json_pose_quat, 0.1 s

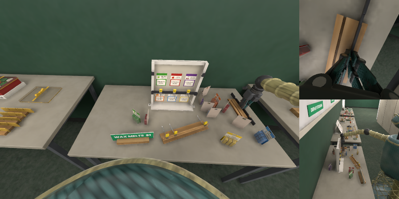R 1020 -249 36, 1 0 -100, 52 -85 0, 6. Base. Head 33 45. Camera 119 44 694, 59 39 -71, 55 -84 0
{"arm": {"position": [1.020, -0.249, 0.036], "rotation": [0.001, -0.963, -0.270, -0.004], "gripper": 0.006}, "base": [0.000, 0.000, 0.000], "head": [0.581, 0.783]}

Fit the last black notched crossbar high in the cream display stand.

{"arm": {"position": [1.019, -0.250, 0.058], "gripper": 0.000}}
